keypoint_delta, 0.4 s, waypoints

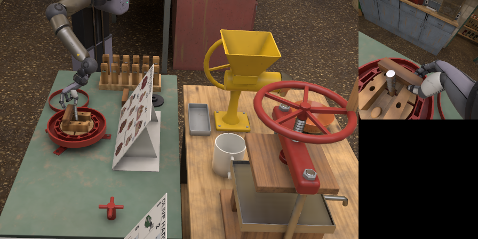R -406 1098 1495, 11 88 -46, -99 12 0, 21, tips 13 22 104, 20 55 105, 5 56 105, -8 36 47. Base. Camera 1225, 4 60 80, 100 -6 0

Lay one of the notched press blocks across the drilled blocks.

R499504499486504503515501504t503519494i499490497m499491497r500500500 B500500500
